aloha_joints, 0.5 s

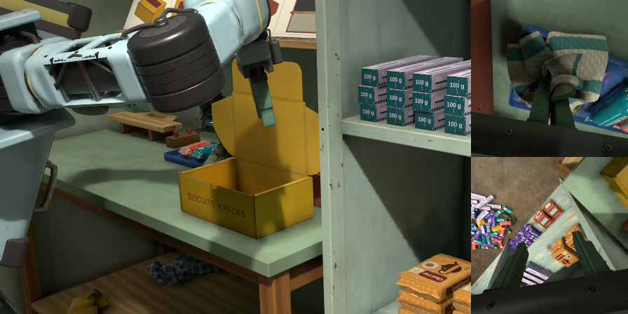R joints 123 67 -81 124 -86 101 -106, 415 -322 283, 16 -7 -99, 30 95 -1, 60. L joints 73 40 -55 92 43 -88 65, 588 293 54, 32 14 -94, -42 91 -1, 5. Torso joints 445. Base. Camera -43 -1342 521, 35 90 -26, 92 -38 -6
[1.277, 0.698, -0.967, 1.607, 0.746, -1.538, 1.135, 0.04, 2.142, 1.176, -1.421, 2.172, -1.501, 1.763, -1.847, 0.54, 0.445, 0.000, 0.000, 0.000]

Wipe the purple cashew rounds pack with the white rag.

[1.231, 0.775, -0.939, 1.647, 0.770, -1.508, 1.107, 0.02, 2.142, 1.175, -1.421, 2.166, -1.501, 1.763, -1.851, 0.54, 0.445, 0.000, 0.000, 0.000]
